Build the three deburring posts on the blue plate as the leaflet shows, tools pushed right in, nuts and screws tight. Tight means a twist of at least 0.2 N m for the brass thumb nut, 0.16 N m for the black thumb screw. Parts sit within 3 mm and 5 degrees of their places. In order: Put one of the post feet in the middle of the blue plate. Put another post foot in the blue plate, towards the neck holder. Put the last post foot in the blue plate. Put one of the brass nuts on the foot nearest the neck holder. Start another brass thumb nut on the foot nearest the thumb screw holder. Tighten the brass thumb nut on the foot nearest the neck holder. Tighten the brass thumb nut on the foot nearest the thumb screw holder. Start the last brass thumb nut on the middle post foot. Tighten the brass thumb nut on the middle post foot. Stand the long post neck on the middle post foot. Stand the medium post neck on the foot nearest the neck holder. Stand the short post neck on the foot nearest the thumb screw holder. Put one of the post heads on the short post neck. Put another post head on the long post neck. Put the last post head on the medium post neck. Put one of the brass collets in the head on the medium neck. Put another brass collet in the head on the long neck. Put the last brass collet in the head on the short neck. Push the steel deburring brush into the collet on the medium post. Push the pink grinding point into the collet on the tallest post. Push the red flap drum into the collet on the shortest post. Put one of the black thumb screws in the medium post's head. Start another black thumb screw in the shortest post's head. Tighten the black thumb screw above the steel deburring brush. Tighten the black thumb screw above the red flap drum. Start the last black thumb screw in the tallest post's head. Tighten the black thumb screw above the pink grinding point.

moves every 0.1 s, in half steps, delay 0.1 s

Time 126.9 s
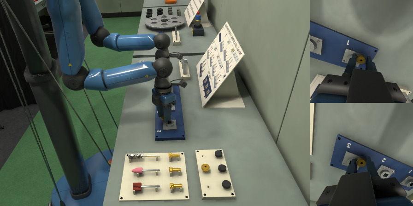C534 R498662464500600500427500569032e419606460 L500662529500600500459500591031e425604557

R500500500500384500500 L500500500500382500500
R498500500500384500500 L500500500500384500500
R498498500500386500500 L500500500500384500500
R500498500500386500500 L500500500500382500500
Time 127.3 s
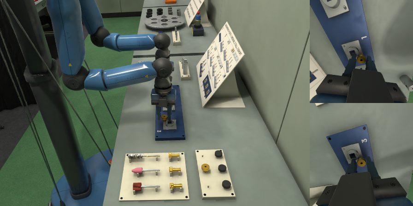C534 R498662464500600500401500488032e418606460 L500662529500600500403500526031e425604557

R500500500500386500500 L500500500500382500500
R500500500500384500500 L500500500500382500500
R500500500500384500500 L500500500500384500500
R500500500500386500500 L500498500500384500500
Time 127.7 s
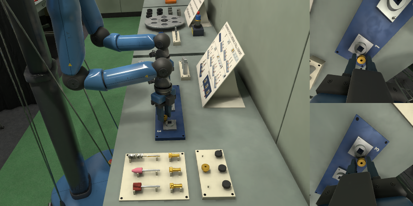C534 R498662464500600500446500416032e418606460 L500662529500600500420500441031e425604557

R500500500500386500500 L498498500500382500500
R500500500500386500500 L498500500500382500500
R500498500500384500500 L500500500500382500500
R500498500500384500500 L500500498500382500500
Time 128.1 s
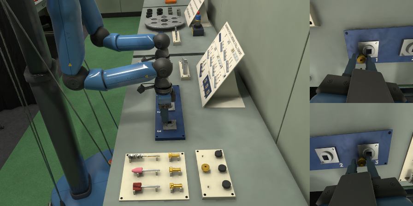C534 R498662464500600500530500405032e419606460 L500662529500600500497500400031e424604557

R500500500500386500500 L500500498500384500500
R500500500500386500500 L500500500500384500500
R500500500500386498500 L500498500498382500500
R500500500500386498500 L500498500498382500500
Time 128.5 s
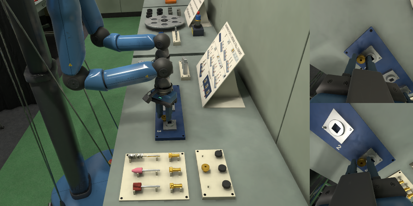C534 R498662464500600500596500472032e419606460 L500662529500600500583500444031e425604557

R498500500498384500500 L500500500500382500500
R498498500498384500500 L500500500500392500500
R500498500500386500500 L500500500500434500500
R500500500500394500500 L500500500500476500500
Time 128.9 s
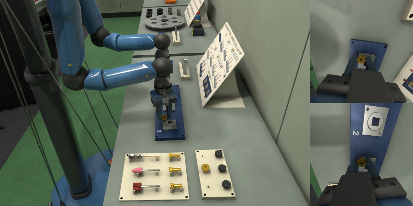C534 R498662464500600500588500547032e418606460 L500662529500600500600500502031e425604557

R500500500500434500500
R500500500500476500500
hold
hold
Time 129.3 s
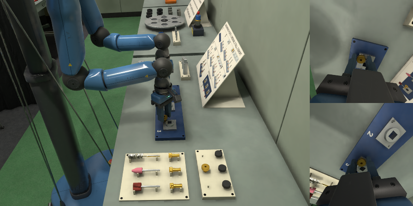C534 R498662464500600500571500571032e419606460 L500662529500600500600500504031e425604557

R500500500500502500468 L500498500500500500469
hold
R500500500500500500500
hold
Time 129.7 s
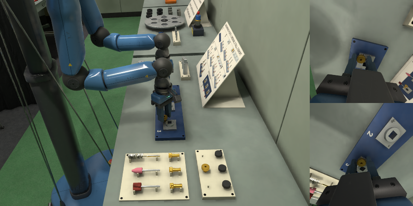C534 R498662464500600500571500570026e419606460 L500662529500600500600500504031e425604557

R500498500
L500500502
R500498500500508500500 L500500502500508500500
R500498500500548500500 L500500502500550500500
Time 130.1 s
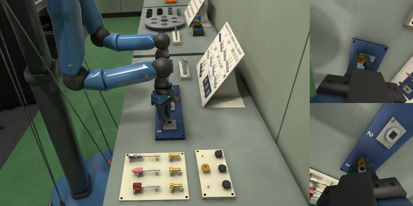C534 R498662464500600500573500569025e419606460 L499662529500600500600500502025e425604557

R500498500500592500500 L500500500500594500500
R500498500500610500500 L500500500500614500500
R500498500500614500500 L500500500500618500500
R500498500500616500500 L500500500500618500500
